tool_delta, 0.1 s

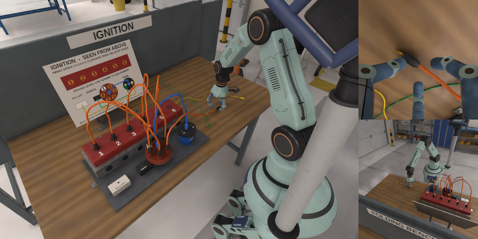R 224 735 879, 2 100 4, -61 4 -79, 43, tips 0 -29 147, 26 15 146, -26 15 147. Base. Camera 1621, 0 69 72, 100 -1 0

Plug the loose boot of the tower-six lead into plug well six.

R499496507500500500501t500500500i500500500m500500500 B500500500
